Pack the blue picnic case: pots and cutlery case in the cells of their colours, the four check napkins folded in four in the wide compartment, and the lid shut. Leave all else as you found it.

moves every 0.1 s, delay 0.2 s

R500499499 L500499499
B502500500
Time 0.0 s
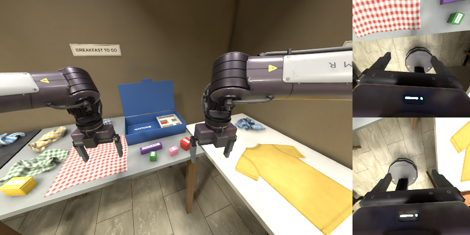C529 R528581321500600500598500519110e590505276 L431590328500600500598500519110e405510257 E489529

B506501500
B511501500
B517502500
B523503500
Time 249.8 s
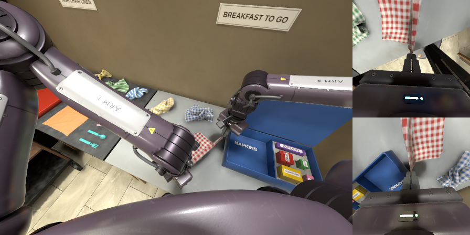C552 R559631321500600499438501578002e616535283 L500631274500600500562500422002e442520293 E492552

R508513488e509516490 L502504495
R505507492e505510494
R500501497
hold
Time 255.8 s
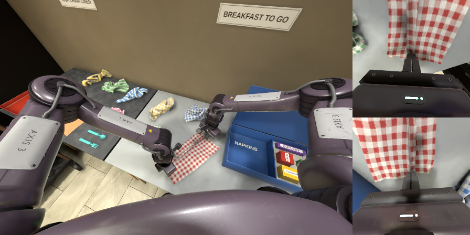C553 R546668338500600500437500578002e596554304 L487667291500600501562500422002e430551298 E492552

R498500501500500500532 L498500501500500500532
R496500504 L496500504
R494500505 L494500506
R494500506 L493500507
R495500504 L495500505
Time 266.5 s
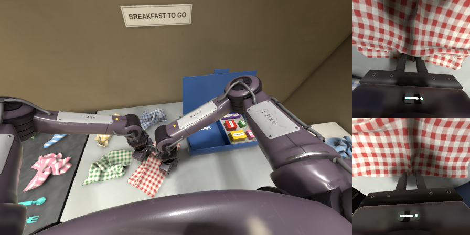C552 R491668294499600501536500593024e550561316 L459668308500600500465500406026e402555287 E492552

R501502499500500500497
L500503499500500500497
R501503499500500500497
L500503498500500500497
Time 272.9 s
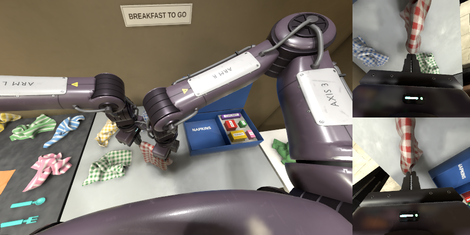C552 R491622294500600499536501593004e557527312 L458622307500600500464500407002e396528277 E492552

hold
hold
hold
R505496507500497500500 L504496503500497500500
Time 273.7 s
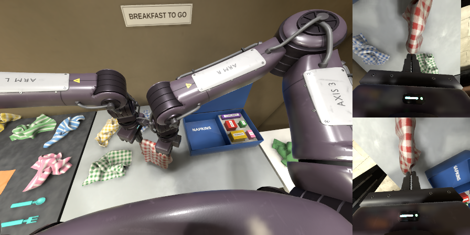C552 R493621298500600499530501595004e560526312 L460620309500600500471500404002e398527278 E492552

R508491518501493500500 L507491508500493500500
R508492518501493500500 L506491508500493500500
R508492518500492500500 L507491509500493500500
R508491518500492500500 L507492509500492500500
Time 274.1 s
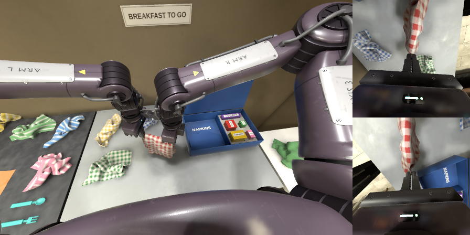C553 R497617307500600500519500598004e566523310 L463617313500600500481500402002e401523279 E492552

R509491517500493500500 L507492508500492500500e510492503
R508491517501493500500 L508491508501493500500e514486502
R508491517501493500500 L507491508501493501500e513490503
R508491518500493500500 L507491508500493500500e510497504
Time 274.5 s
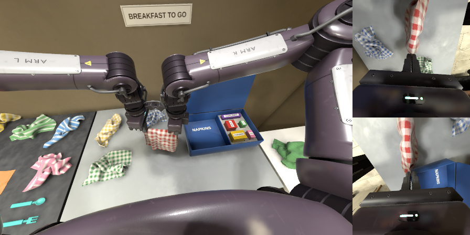C553 R500613315500600499507501600004e570521308 L466613318500600500493500400002e405520280 E492552

R508492518500492500500e503494496 L507491508500492500500e509499504
R508492518500492500500e501488494 L506491509500492500500e509499505
R508491517501493500500e499486493 L506492508500493500500e509499505
R508491517501493500500e499489494 L507492508500493500500e510498504
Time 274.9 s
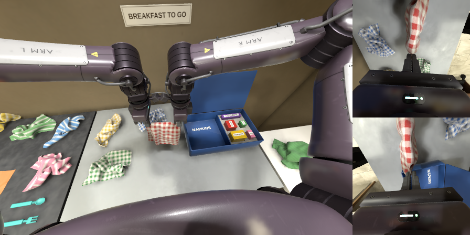C553 R503610324500600500495500600004e572518306 L469609322500600500505500400002e410517281 E492552

R508491516500493500500 L506492507500493500500e511495502
R505494509500496500500 L504495504e508495501
R502498502
hold
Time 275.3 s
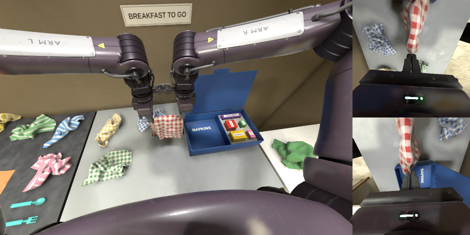C553 R507606332500600500485500599004e573513303 L471606326500600500515500401002e414515282 E492552

L499499498
hold
hold
B501495500
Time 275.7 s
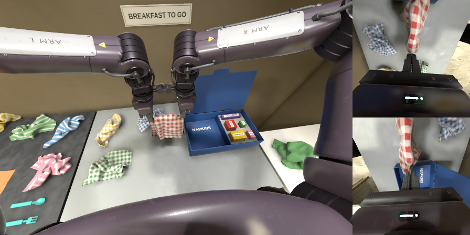C553 R507606332500600500485500599004e573513303 L472606326500600500515500401002e414515282 E492552

B503484500
B506472500
B508462500
B509453500
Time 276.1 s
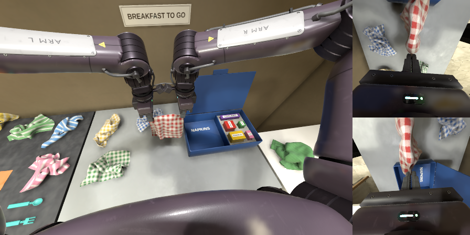C552 R507606332500600500485500599004e574513304 L472606327501600500515500401002e415515283 E492552

B510447500
B511444500
L498499498 B511445500
B510447500
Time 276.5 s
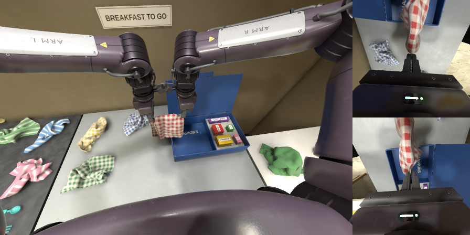C553 R507606332500600500485500599004e570513302 L472606326500600500515500401002e412515281 E492552

B509452500
B508458500
B507467500
B505478500
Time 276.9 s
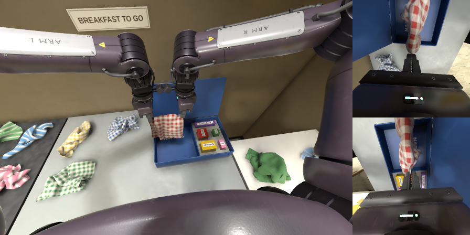C553 R506606332499600500485500599004e570513302 L471606326500600500515500401002e411515281 E492552

B502490500
hold
hold
hold
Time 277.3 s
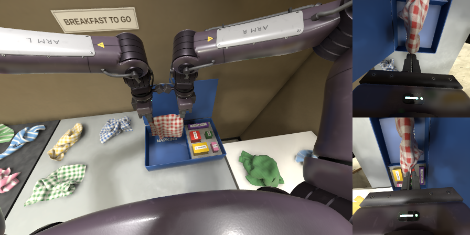C553 R506606331499600500485500599004e571513303 L470606326500600500515500401002e412515281 E492552

hold
hold
hold
hold
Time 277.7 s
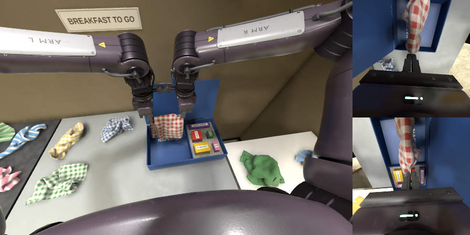C552 R507606332500600500485500599004e573513304 L472606326500600500515500401002e415515283 E492552

hold
L499499498
hold
hold
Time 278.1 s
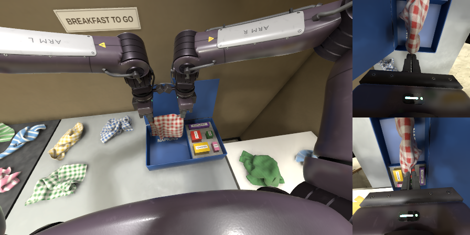C553 R507606332500600500485500599004e573513303 L472606326500600500515500401002e414515282 E492552

hold
hold
hold
hold
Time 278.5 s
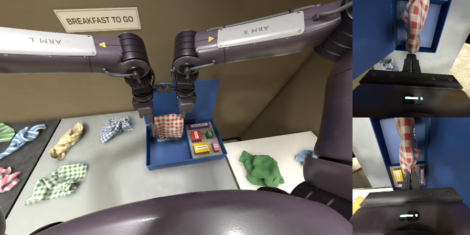C553 R507606332500600500485500599004e573513303 L472606326500600500515500401002e414515282 E492552

hold
hold
hold
hold
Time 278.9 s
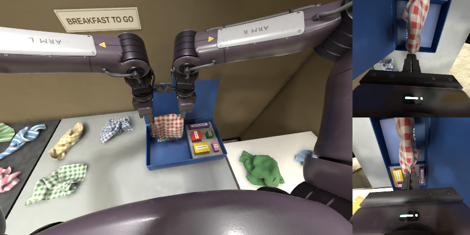C553 R507606332500600500485500599004e573513303 L472606326500600500515500401002e414515282 E492552

hold
hold
hold
hold
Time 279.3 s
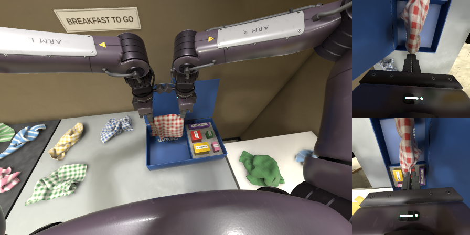C553 R507606332500600500485500599004e573513303 L472606326500600500515500401002e414515282 E492552

hold
R499505504502500500500 L498505504502500500500
R497510509504500500500 L497510509504500501500
R496512510505500500500 L496512511505499501500
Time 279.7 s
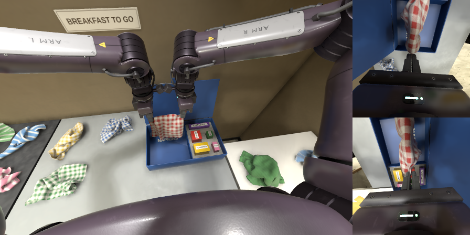C553 R507606332500600501485499599004e573513303 L472606327500600500515500401002e414515283 E492552

R497512510505500500500 L496512510505499501500
R497511510505499501500 L496512509505500500500
R497512509504499501500 L496511510505500500500
R497512508504500500500 L496512509505499501500
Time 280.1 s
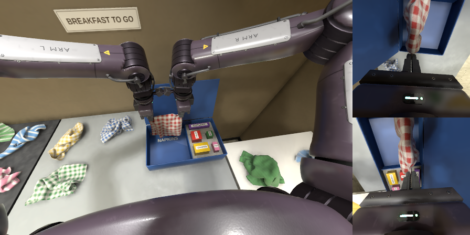C553 R505612337499600507485492599004e571516305 L470612331499600507515507401002e414517284 E492552

R497512509505500500500 L497513508504499501500
R498514507 L498514506503500501500
R500516504 L499516504
R500518502 L499518503
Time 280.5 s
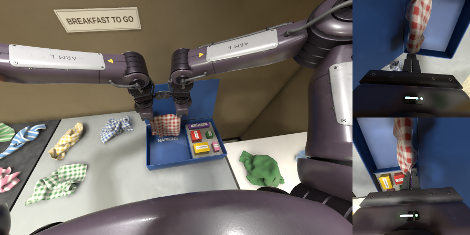C553 R503618342498599514484486598004e569519307 L468618336498599513516513402002e414520285 E492552

R500517502e494508505 L499517502e505508506
R500517500e495507504 L500517500
R500516498 L500516498
R501514493 L500514493499500500500
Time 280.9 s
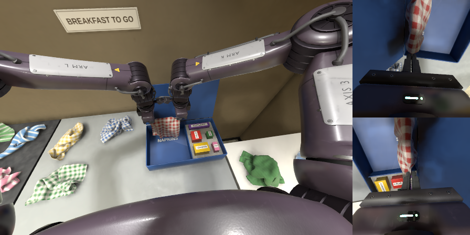C553 R503626343498599514484486598004e567523309 L468626337498599514516514402002e415524288 E492552

R502512489499500500500 L502512489
R503511486 L502511486499500499500
R503511484498500500500 L502510485499500499500
R503510484 L502510484498500500500
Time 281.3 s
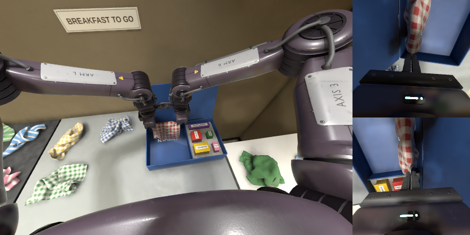C553 R504632340498599513484487598004e566526311 L469632334498599513516513402002e416527289 E492552

R503511485499500499500 L502511485
R503512486498500499500 L502512485499500500500
R502512487 L501512486498500500500
R502512487499500500500 L501512487e503505503
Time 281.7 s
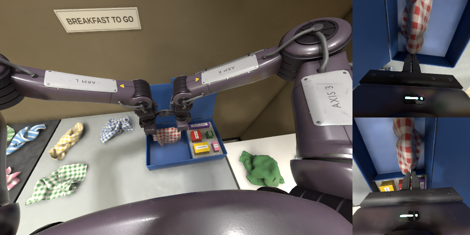C553 R505637334499599510484490598004e567528312 L470637328499599511515511402002e414530290 E492552

R502513486 L502513487499500500500
R502513487499500500500 L502513487499500500500
R502512487498500500500e496506502 L502513487498500500500
R502512487498500499500 L502513487
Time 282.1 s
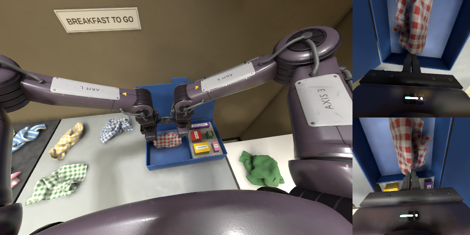C553 R506643328499600509484491598004e567532313 L471644323499600508515508402002e415533291 E492552

R502513487 L501512487499500500500
R502513487499500500500 L501512486498500500500
R502513487498500500500 L502513487
R503512487e502515503 L502513487499500499500
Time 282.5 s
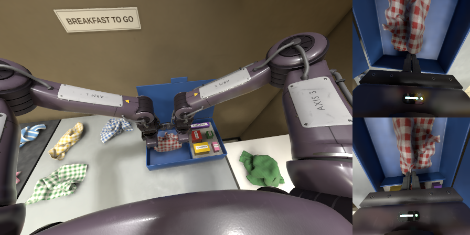C553 R506649323500600506484494599004e566535314 L471649317499600506515506401002e415537292 E492552

R503513487499500500500e505519503 L502513487
R502513488498500500500e502516502 L501512488499499500500
R502513487 L501513487498500500500
R502512487499500499500 L501513487498500500500
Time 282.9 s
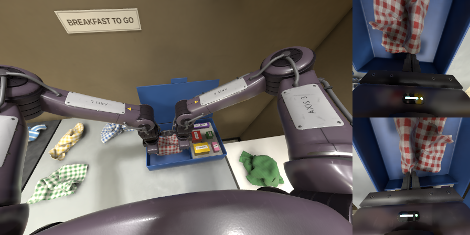C553 R507656317499600504485496599004e567542315 L472656312500600504516504401002e415541293 E492552

R502513487499500499500 L502512487
R502513487498500500500e501516501 L502512487499500500500
R502512488e505521500 L502512487498500500500e497519500
R502507493e504514500 L501507492
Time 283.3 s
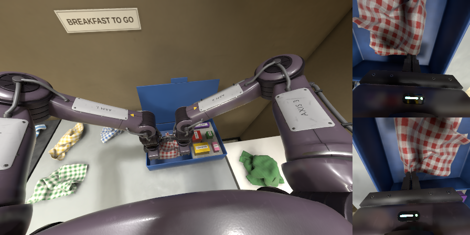C553 R508662312500600501484499599004e566546315 L473662307500600501516501401002e416546294 E492552

hold
hold
hold
hold
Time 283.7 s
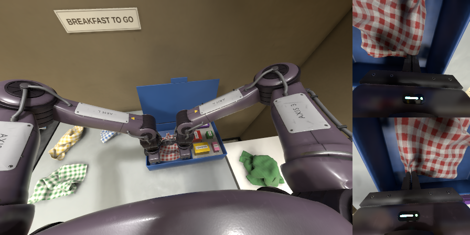C553 R508664310500600500485500599004e568551315 L474664304500600500516500401002e415550294 E492552

R502503496 L500503497
R503505494500499500500 L500506495
R503504495 L500505495
hold
hold
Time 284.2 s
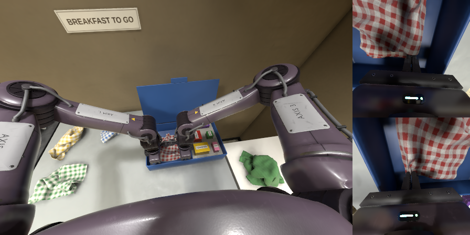C552 R509665309500600500484500599004e568552315 L474665304501600500516500401002e415551294 E492552

hold
hold
R500500499500500499526 L498500499500500501528
hold
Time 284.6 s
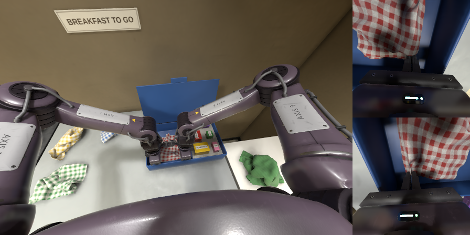C552 R509666309500600500484500599004e569552315 L474666303501600500516500401002e415551294 E492552

hold
hold
R500500499500500500500
hold
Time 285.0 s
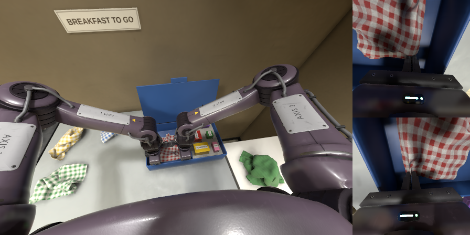C553 R509666308500600500484500599004e568552315 L474666303500600500516500401002e416551294 E492552

hold
hold
hold
hold
hold
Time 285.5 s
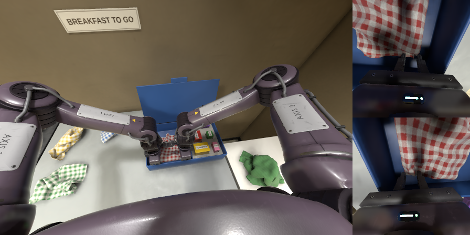C553 R509666308500600500484500599030e568552315 L474666303500600500516500401030e416551294 E492552

hold
hold
hold
R500499500
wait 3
R501488500 L498488499
R503476500 L496475499
R505471499500501500500 L495471498501500499500
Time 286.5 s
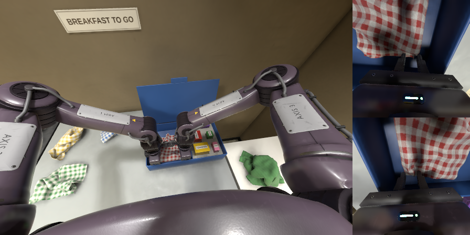C553 R509666309500600500484500599030e568552315 L474666303500600500516500401030e416551294 E492552

R505472499 L494472497
R504473500 L491473498
R505474501e509482495 L489474499
R506475502e509482495 L487475498e488482489
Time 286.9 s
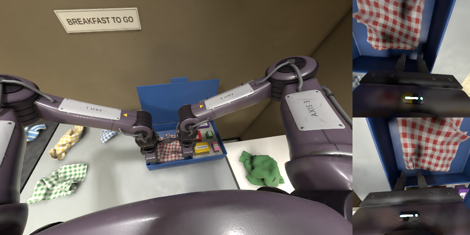C553 R511654309500600500485500599030e573546314 L471655302501600501516501401030e410544291 E492552

R505475501e509485495 L486475498
R505475500e510485494 L486475498
R505475501 L486475497
R505474501 L486474498
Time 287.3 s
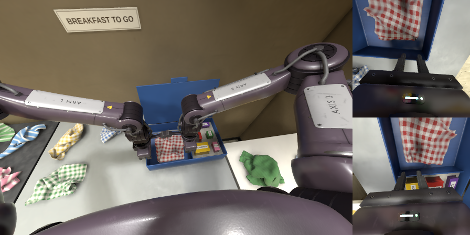C553 R513643310500600500485500599030e578538312 L466643302501600501516501401030e404536286 E492552

R505476501 L487476498
R504486500 L493486498
hold
hold
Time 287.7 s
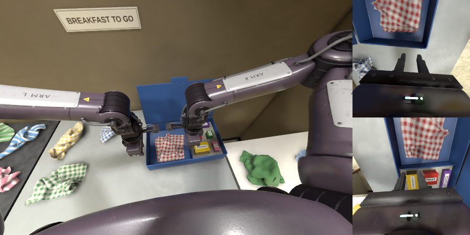C552 R516631311500600500485500599030e583531308 L460631302501600501516501401030e397530278 E492552

hold
L505502505501493499504
L510504511502486498500
L513504513503484497500
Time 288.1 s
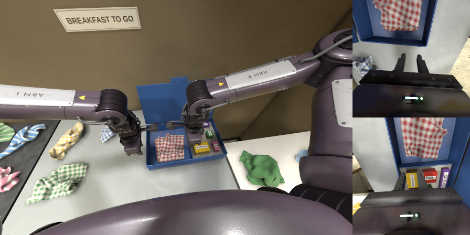C553 R516630311500600500485500599030e583531308 L459631302501600500516500401030e396529278 E492552

L513504514503484497500e507504508
L512505514503484497500
L512505513503484497500
L512504512502484497500
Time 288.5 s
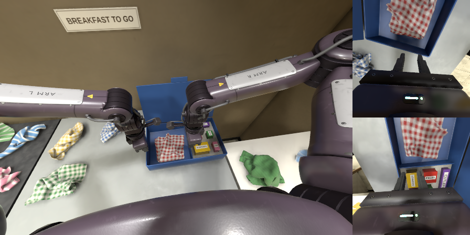C553 R516631311500600500485500599030e583531308 L464633308504600505538503408034e399532281 E492552

L512504513502484497500
L512504513503485497500
R500499499 L512504513503485497500
L512504514503484497500
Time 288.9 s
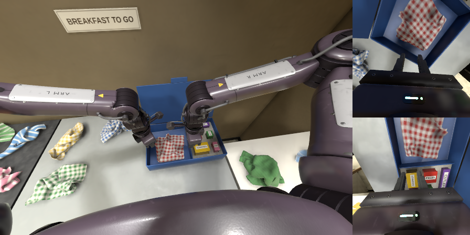C553 R516631311500600500485500599030e583531308 L469635314507599509560503420034e402536284 E492552

L512504513503484497500
L512504513503484497500e512505508
L511504513503484497500
L511504513503484497500
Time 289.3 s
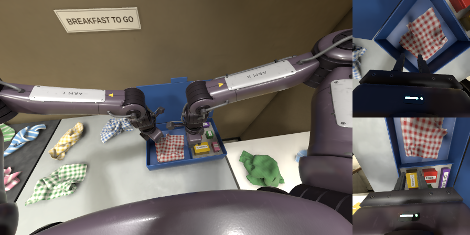C553 R516631311500600500485500599030e583531308 L475638320508598515578503437034e405539287 E492552

L511505513503484497500
L510506513503485497500
L509508513502485497500
L508512513501489498500
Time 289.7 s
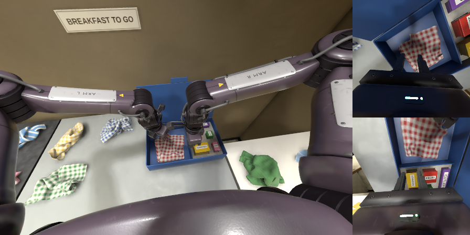C553 R516631311500600500485500599030e583531308 L480640327508597522591502459034e410542291 E492552

L506518512501493500500
L505521511501495500500e515512507
L505523511500495500500e516512506
L504523511500495500500
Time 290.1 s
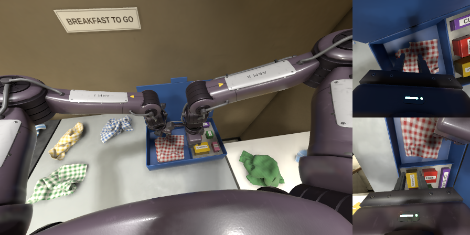C553 R516631311500600500485500599030e583531308 L483646333506597525597500476034e416548294 E492552

L503521510501495500500
L502512506
hold
hold
